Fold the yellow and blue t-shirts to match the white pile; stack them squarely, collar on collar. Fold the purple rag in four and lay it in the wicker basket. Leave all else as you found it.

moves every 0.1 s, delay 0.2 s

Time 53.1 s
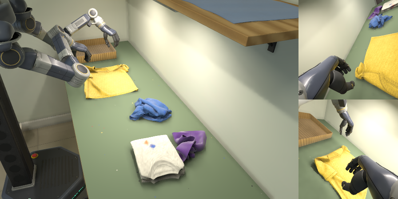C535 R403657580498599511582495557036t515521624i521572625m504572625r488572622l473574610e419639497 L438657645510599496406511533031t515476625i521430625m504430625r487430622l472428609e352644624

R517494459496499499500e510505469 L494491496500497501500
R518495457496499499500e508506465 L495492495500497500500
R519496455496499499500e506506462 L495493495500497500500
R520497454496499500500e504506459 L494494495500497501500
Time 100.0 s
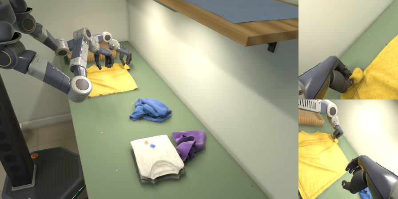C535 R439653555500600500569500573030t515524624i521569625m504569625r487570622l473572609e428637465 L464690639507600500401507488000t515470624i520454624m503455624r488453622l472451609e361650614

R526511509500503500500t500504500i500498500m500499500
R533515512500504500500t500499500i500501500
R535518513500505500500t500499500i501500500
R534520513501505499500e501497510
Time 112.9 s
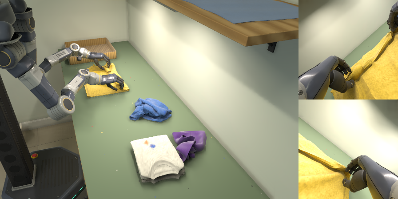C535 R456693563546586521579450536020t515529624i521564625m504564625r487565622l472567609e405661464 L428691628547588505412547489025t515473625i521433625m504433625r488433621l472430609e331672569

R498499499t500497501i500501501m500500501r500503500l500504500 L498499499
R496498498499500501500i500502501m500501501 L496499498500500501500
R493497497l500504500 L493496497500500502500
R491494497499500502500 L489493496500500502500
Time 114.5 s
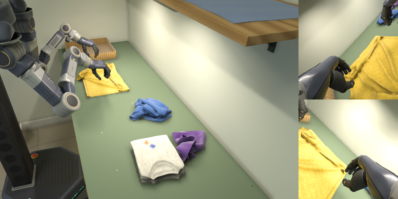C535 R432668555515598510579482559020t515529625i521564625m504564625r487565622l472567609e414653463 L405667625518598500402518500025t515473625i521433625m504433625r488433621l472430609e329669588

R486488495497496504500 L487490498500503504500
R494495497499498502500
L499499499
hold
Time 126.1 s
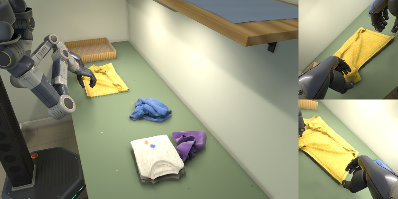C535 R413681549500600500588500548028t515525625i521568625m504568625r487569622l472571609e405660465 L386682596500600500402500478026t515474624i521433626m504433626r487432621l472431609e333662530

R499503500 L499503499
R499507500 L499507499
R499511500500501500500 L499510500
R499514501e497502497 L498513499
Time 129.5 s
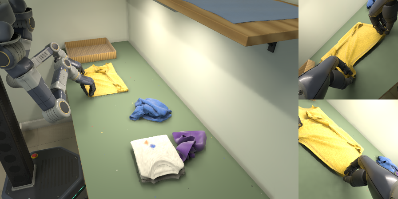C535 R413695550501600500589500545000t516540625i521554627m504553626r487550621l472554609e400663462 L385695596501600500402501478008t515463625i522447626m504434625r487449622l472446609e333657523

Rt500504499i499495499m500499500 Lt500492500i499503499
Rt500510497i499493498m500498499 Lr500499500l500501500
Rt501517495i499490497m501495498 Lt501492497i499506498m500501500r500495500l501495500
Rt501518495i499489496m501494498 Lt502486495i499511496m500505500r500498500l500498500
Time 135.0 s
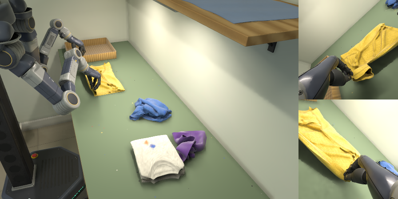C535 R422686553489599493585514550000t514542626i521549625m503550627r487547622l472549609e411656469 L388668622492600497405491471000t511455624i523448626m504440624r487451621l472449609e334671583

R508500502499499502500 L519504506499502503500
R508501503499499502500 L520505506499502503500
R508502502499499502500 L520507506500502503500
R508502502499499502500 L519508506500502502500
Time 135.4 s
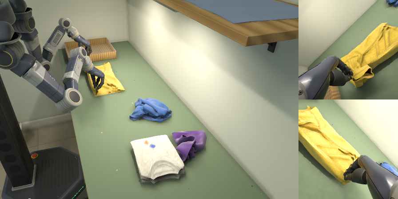C535 R426686555485598491584518551000t514542626i521549625m503550627r487547622l472549609e413654471 L397669626487599496404486474000t511455624i523448626m504440624r487451621l472449609e336669592

R507502502498499503500 L518508506499502502500
R507503502498499503500 L518509506499502503500
R507503502499499502500 L518510505500502503500
R507503502499500502500 L517510505500502502500
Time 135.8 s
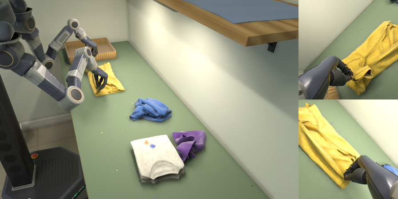C535 R429687556481597488582523552000t514542626i521549625m503550627r487547622l472549609e415652473 L405673629482598495404481478000t511455624i523448626m504440624r487451621l472449609e340666598

R507504501499500502500 L516511504500501502500
R506505501499500502500 L515512504500501502500
R506505502499500502500 L514514504500501502500
R506505502499500502500 L514515504500501502500
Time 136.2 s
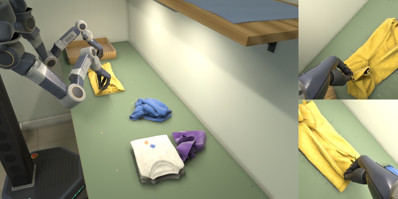C535 R433689557477596486581527552000t514542626i521549625m503551627r487547622l472549609e416651474 L413678631477597495405476480000t511455624i523448626m504440624r487451621l472449609e344664601

R505504501499500502500 L512514504500501502500
R504503500499500501500 L508511503500501501500
R502502500 L505507500500501501500
R500501499500500500500
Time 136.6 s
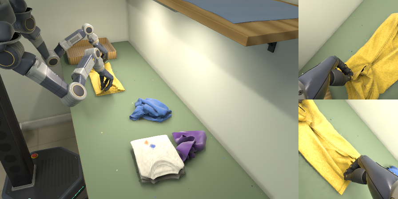C535 R435691558474595484580530551000t514542626i521549625m503551627r487547622l472549609e417650476 L419685634473596495405473482000t511455624i523448626m504440624r487451621l472449609e346663603

hold
hold
hold
hold
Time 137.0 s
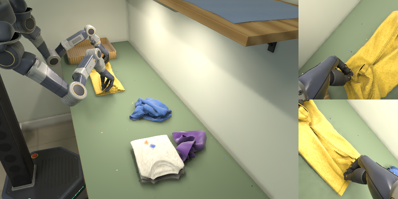C535 R436692558474595483580531551000t514542626i521549625m503551627r487547622l472549609e417650476 L420686634473596495406472483000t511455624i523448626m504440624r487451621l472449609e347662603

hold
L499498499
R499499498
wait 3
L502499500
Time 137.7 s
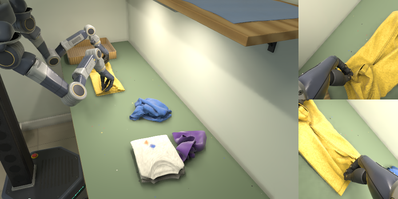C535 R436692558474595483580531551000t514542626i521549625m503551627r487547622l472549609e417650476 L420686634473596495406472483000t511455624i523448626m504440624r487451621l472449609e347662603

R500500499 L505499501
L507500501500500501500
L508500502500500502500
R499501499 L509501502500500502500
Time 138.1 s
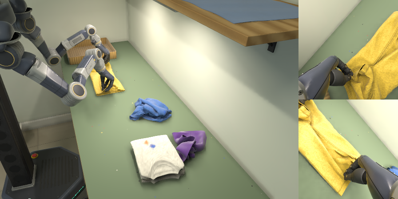C535 R436692558474595483580531551000t514542626i521549625m503551627r487547622l472549609e417650476 L422686634472596495406472483000t511455624i523448626m504440624r487451621l472449609e348661605

L509502502500500502500
L508503501499500502500
R500500499 L507504501500500502500
R500501499 L505505501500500502500e504494506
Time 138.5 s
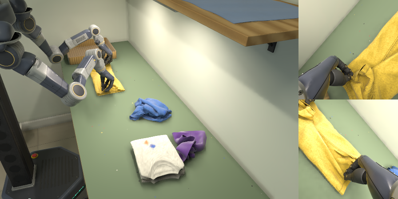C535 R436692558474595483580531551000t514542626i521549625m503551627r487547622l472549609e417650476 L426687635468595494407468483000t511455624i523449626m504440624r487451621l472449609e352659607

L504504501
hold
hold
hold
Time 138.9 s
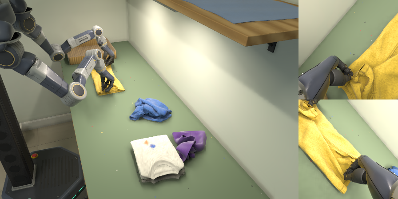C535 R436693558474595483580531551000t514542626i521549625m503551627r487547622l472549609e417650476 L428689636467594493408466483000t511455624i523449626m504440624r487451621l472449609e353657609

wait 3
Rt503516494i500493497m501495497r500502500l500501500 Lt505490497i497509496r500498501l500498500
Rt502504498i500503500m501503499r500508500l499507500 Lt505501500i498500499m500498501r500492501l500493500
Rt501488500i501513501m501513500r499515500l498515501 Lt505513501i499488501m500496501r500486501l500490500
Rt501486499i500511500m500515500r500516500l500517500 Lt505518501i499486500m500495501r501490500l500488500
Rt501484499i500514500m500512499l501511499 Lt505517500i499486499r500491499l500492500
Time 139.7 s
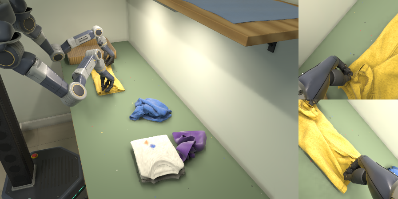C535 R436693558474595483580531551000t514542625i522551625m504553626r487551622l472553609e417650476 L428689636467594493407466483000t510455623i522447626m504439624r487446622l472445609e353657609

Rt500493499i499508500m500504499r501506500l501505499 Lt501508500i500495499l500493500
Ri499504500l501502500
Lt499500500
Li500501500
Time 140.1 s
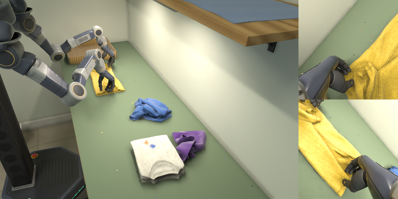C535 R436693558474595483580531551023t515528624i521565626m504566625r487565622l472567609e417650476 L428689636467594493407466483024t516472624i521433625m504435625r487435621l472433609e353657609

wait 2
R502498500 L502497499
R504495500501500499500 L504494500500502499500
R505491501502499497500 L505490502501504497500
R505486502503498496500 L506486503501505495500
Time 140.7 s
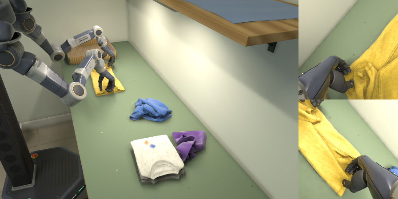C535 R437692558474595483580530551023t515528624i521565625m504565625r488566622l473568609e417650476 L429689636467594494407466483023t515472624i521435625m504435625r487435621l472432609e354657610

R503480502504495494500e506495495 L505482504500507493500
R500476501505493493500e507495493 L503479505501510491500
R498473502506492493500e505496493 L501478506501511490500
R497472503506491493500e504495495 L500478507500511491500
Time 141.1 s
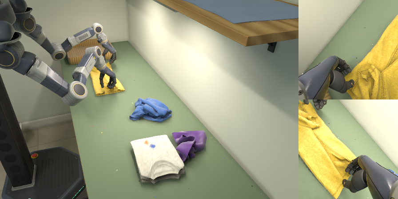C535 R439685560483598487579522557023t515528624i521565625m504565625r488566622l473568609e419648474 L431682638475597497404475493023t515472624i521435625m504435625r487434621l472432609e354655612

R496473503505491494500 L498479507500512492500
R495476503504491496500 L496481507499512493500
R491477504504490497500 L495481507498512494500
R487477505504489497500 L495482506498513495500
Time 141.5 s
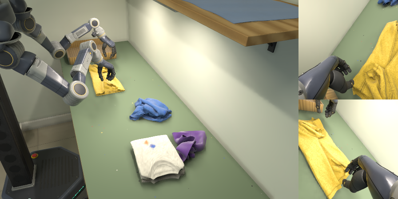C535 R438674562494600494572509569023t515528624i521565625m504565625r488566622l473568609e421646472 L432673642488599501401488510023t515472624i521435625m504435625r487434621l472432609e353653614

R484478505504490497500 L494483507499513495500
R481479505504490497500 L493484507499513494500
R477480506504489498500 L492484507498513494500
R476481506503490498500e505494504 L491486507498512495500
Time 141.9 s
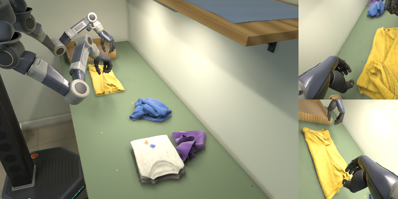C535 R432664564499600499561501579023t515528624i521565625m504565625r488566622l473568609e422644472 L430666646497600500405497530023t515472624i521435625m504435625r487434621l472432609e353650619

R480485504503492498500e505494504 L492489506499510496500
R484490503502494498500 L493492503499507497500
R491494501501497499500 L496495500
L499498499500501500500
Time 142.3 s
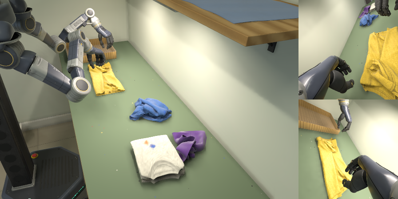C535 R423657567502600504549495587023t515528624i521565625m504565625r488566622l473568609e424643474 L427660649504600498411505546023t515472624i521435625m504435625r487434621l472432609e352647622

hold
hold
R497502507500497500500t500496500i500504500m500504500r500504500l500504500 L501502494500504500500t500505500i500495500m500495500r500495500l500495500
R494505517500494500500t500488500i500513500m500512500r500511500l500512500 L502505489501508500500t500513500i500487500m500487500r500488501l501488500
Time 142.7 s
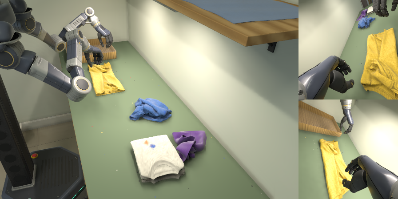C535 R422656568503600504547495588023t515528624i521565625m504565625r488566622l473568609e424642475 L427660649505600497412506548023t515472624i521435625m504435625r487434621l472432609e352646622

R491508525499491501500t500480500i500520500m500517500r500515500l500520500 L505510484501512501500t500521500i500479500m500480500r501484501l499480500
R489511531499489501500t500475500i500525500m500522500r500520501l500522497 L506513480501516501500t500525500i500475500m500479501r501479501l499477497
R488513532499488500500t500477500i500520500m500522500r500522500l500518495 L506514479501517501500t500526499i500478500m500476500r500479500l500478493
R489515531499488500500i500514500m500516500r500518499l500510496 L506515480501517501500t500520499i500481498m500479500r500479499l501486494
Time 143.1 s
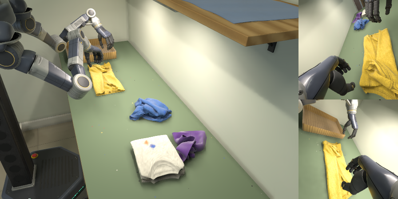C535 R419659577501600503538497593052t515513625i521581626m504579625r488579622l472585610e424641482 L428664644503600497420504560055t515488624i521418626m504419625r488421622l472415610e355646621

R490516529499488500500e498492520 L505515481501517501500l501492496
R490517527499487500500l499505498 L505515482501517501500t500505499r500491499
R491518525500487500500 L504516484501517501500r500495500l500498499
R492519523500488501500 L504516485501517501500
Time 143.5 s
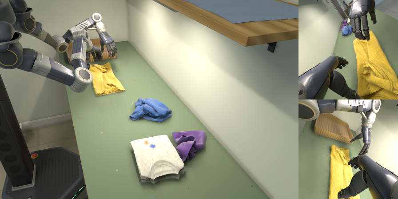C535 R415666591501600500520499598090t515494624i521600626m504599626r488599621l472598606e423637492 L431671636501600498439502579096t515511623i521395624m504395626r488397622l472397603e358646620

R492521523500490500500 L504517486501513501500
R492524522501491500500 L503518487501509500500
R493526520501491500500 L502519487500507500500
R494527517501491500500 L502519489500507500500
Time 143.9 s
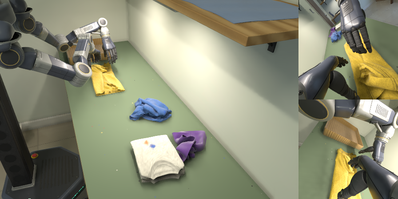C535 R411675602500600499502501600090t515494624i521600626m504599626r488600621l472600605e419637501 L433679630500600500458500591096t515513623i521395624m504394626r488393622l472395602e362646619

R495525511501493500500 L501518493500506499500
R497522506500495500500 L500517496500504500500
R498519502 L499516497
R499516500 L500515498
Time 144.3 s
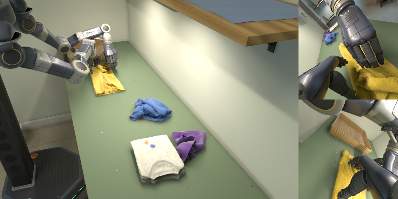C535 R409687609500600500490500599090t515494624i521600626m504599626r488600621l472600605e414638506 L434687626500600499467501594096t515513623i521395624m504394626r488393622l472395602e363647617

R500511499 L500511499
R499507499 L499507499
Rm500501500 L499503499
hold
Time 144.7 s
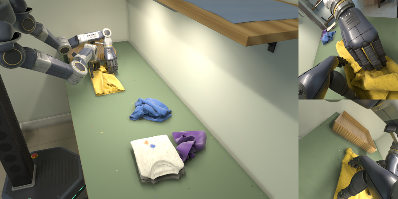C535 R409693610500600500489500599090t515494624i521600626m504599625r488600621l472600605e412639507 L434694626500600499468500595096t515513623i521395624m504394626r488393622l472395602e364647616

hold
R500501498502500500500e502501496 L499502499499500499500
R499501498504500500500e503503493 L499503499m500499499
R499500498503500500500 L499502499
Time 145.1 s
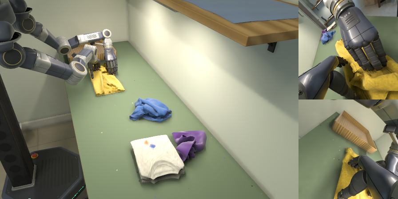C535 R409694610500600501489499599090t515494624i521600626m504599625r488600621l472600605e413640506 L434694626500600499468501595096t515513623i521394624m504394626r488393622l472395602e363648616

R500500498
Lt501499500
Lm500500501
hold
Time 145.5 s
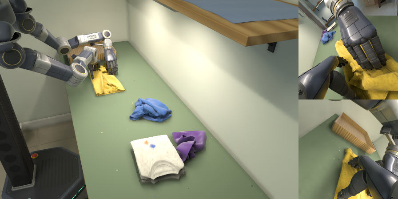C535 R409694610500600504489496599091t515494624i521600626m504599625r488600621l472600605e413641504 L434695626501600499468502595096t514513623i521394624m504393625r488393622l472395602e363648615

Rm501500500 Lt501499501
Lm500501500
Lt501498501
Li500501500
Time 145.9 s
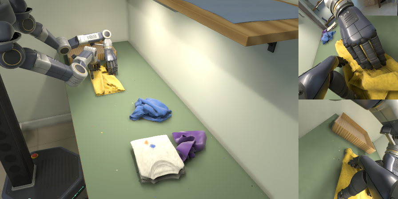C535 R409694610500600504489496599090t515494624i521600626m504599625r488600621l472600605e413641504 L434695626501600498468502595096t515513623i521394624m504393625r488393622l472395602e363648616

R498500498 Li499503501
R496500498 Li499504501
R495500498m499500500 Li499505501m501500500
R494500497 Li500505501
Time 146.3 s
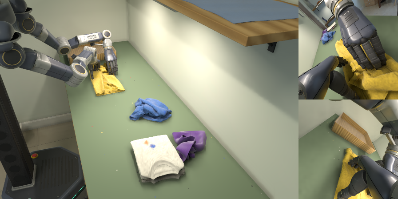C535 R409694609500600504489496599090t515494624i521600626m505599625r488600621l472600605e413641504 L434695626501600498468502595096t515513623i521396624m504394625r488393622l472395602e363648616

R493500497 Lt502498500i500505501
R493500497 Li500505502
R493499497 Li500506502
R494499497 Li500506502
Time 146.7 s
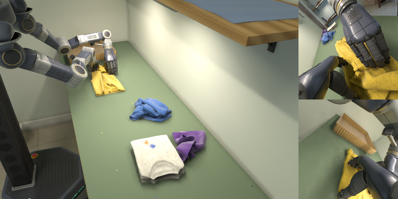C535 R406694609500600504489496599090t515494624i521600626m504599625r488600621l472600605e413642503 L434695626501600498468502595096t516512623i520400625m505394625r488393622l472395602e363648616

R495499497 Lt500499500
R496500498 L499500500500500500500t500499500m499500500
Lt500498500
R499499499 Li501503500
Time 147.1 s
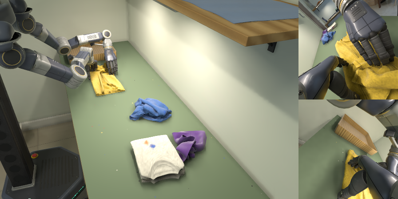C535 R404694608500600504489496599090t515494624i521600626m504599625r488600621l472600605e413643503 L434695626501600498468502595096t516511623i520402626m504394625r488393622l472395602e363648616

Lt500497500
Li501502500
Lt500498501
hold
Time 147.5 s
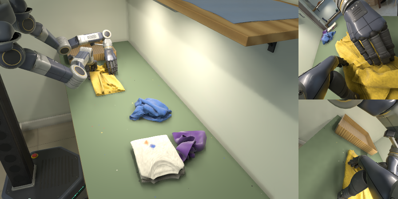C535 R404694608500600504489496599090t515494624i521600626m504599625r488600621l472600605e413643503 L434695626501600498468502595096t516509623i521403626m504394625r488393622l472395602e363648616

hold
Lt499499500
Li500503501
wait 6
Li500502500
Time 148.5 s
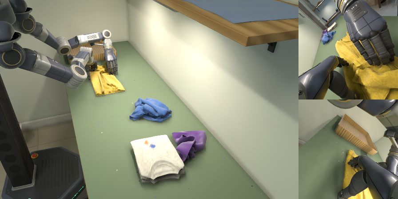C535 R404694608500600504489496599090t515494624i521600626m504599625r488600621l472600605e413643503 L434695626500600498468502595095t516509623i521403626m504394625r488393622l472395602e363648616

hold
hold
hold
hold
hold
Lt499499500
Li500503501
hold
hold
hold
hold
hold
hold
Li500502500
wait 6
Li501503501
hold
Li500504501
hold
hold
Li500503501
hold
hold
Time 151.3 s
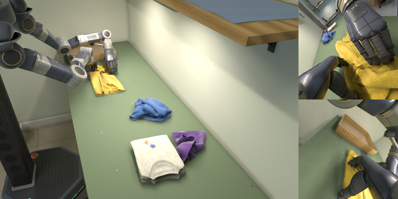C535 R404694608500600504489496599090t515494624i521600626m504599625r488600621l472600605e413643503 L434695626501600498468502595095t515509623i521403627m504394625r488393622l472395602e363648616

Li501502500
Li501501500
Li501500500
hold
R499500498 Li500500499
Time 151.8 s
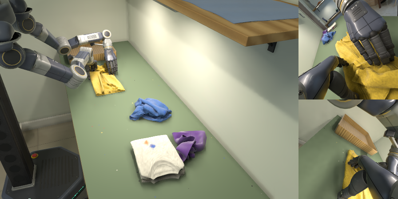C535 R404694608500600504489496599090t515494624i521600626m504599625r488600621l472600605e413643503 L434695626501600498468502595095t515508623i521403626m504394625r488393622l472395602e363648616

R498500498
R497500497498500500500 Li500499500
R495501497497500500500 Li500501501
R494501497 Lt500499501
R494500496499500500500
